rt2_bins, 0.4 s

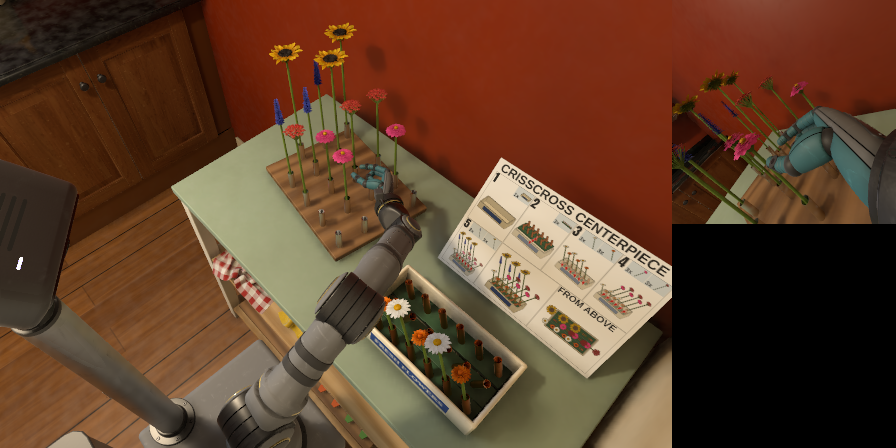R 581 302 191, -19 97 -16, 98 19 -4, 11, tips 12 22 105, 13 56 106, 5 37 62. Base. Camera 47 -222 1017, 38 44 -81, 75 -66 -1

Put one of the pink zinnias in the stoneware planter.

0 125 146 126 128 128 128 221 128 128 128 128 128 128 128 128 128 128 128 128
